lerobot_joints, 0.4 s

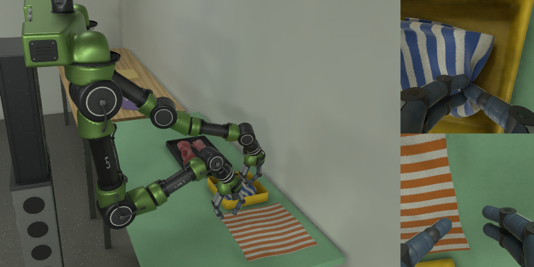R joints -8 0 112 -8 -72 -169, 520 -173 108, 0 0 -100, -100 6 0, 36, tips 0 -27 146, 12 26 147, -12 26 147. L joints -14 46 34 -10 -50 -161, 727 74 49, -16 0 -99, 99 1 -16, 0, tips 0 5 143, 12 -7 145, -12 -7 145. Torso joints 722. Base. Camera -27 -1323 1014, 32 85 -43, 94 -34 3
{"right_j1.pos": -8.2, "right_j2.pos": -0.1, "right_j3.pos": 112.0, "right_j4.pos": -7.7, "right_j5.pos": -72.4, "right_j6.pos": -169.0, "right_grip.pos": 28, "right_thumb_x.pos": 0.0, "right_thumb_y.pos": -27.1, "right_thumb_z.pos": 145.7, "right_index_x.pos": 11.5, "right_index_y.pos": 25.9, "right_index_z.pos": 146.9, "right_middle_x.pos": -11.5, "right_middle_y.pos": 25.8, "right_middle_z.pos": 146.8, "left_j1.pos": -13.5, "left_j2.pos": 46.0, "left_j3.pos": 33.6, "left_j4.pos": -9.6, "left_j5.pos": -49.6, "left_j6.pos": -161.4, "left_grip.pos": 0, "left_thumb_x.pos": 0.0, "left_thumb_y.pos": 5.2, "left_thumb_z.pos": 142.9, "left_index_x.pos": 11.5, "left_index_y.pos": -6.9, "left_index_z.pos": 144.9, "left_middle_x.pos": -11.5, "left_middle_y.pos": -6.7, "left_middle_z.pos": 145.0, "t1.pos": 722.3, "forward.pos": 0.0, "left.pos": 0.0, "turn_left.pos": 0.0}

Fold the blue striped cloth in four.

{"right_j1.pos": -8.2, "right_j2.pos": -0.1, "right_j3.pos": 112.0, "right_j4.pos": -7.7, "right_j5.pos": -72.4, "right_j6.pos": -169.0, "right_grip.pos": 29, "right_thumb_x.pos": 0.0, "right_thumb_y.pos": -26.7, "right_thumb_z.pos": 145.7, "right_index_x.pos": 11.5, "right_index_y.pos": 25.2, "right_index_z.pos": 146.8, "right_middle_x.pos": -11.5, "right_middle_y.pos": 25.9, "right_middle_z.pos": 146.8, "left_j1.pos": -13.4, "left_j2.pos": 46.8, "left_j3.pos": 31.5, "left_j4.pos": -9.9, "left_j5.pos": -47.7, "left_j6.pos": -161.1, "left_grip.pos": 0, "left_thumb_x.pos": 0.0, "left_thumb_y.pos": -4.3, "left_thumb_z.pos": 138.5, "left_index_x.pos": 11.5, "left_index_y.pos": 1.0, "left_index_z.pos": 141.8, "left_middle_x.pos": -11.5, "left_middle_y.pos": 1.6, "left_middle_z.pos": 141.3, "t1.pos": 722.3, "forward.pos": 0.0, "left.pos": 0.1, "turn_left.pos": 0.0}
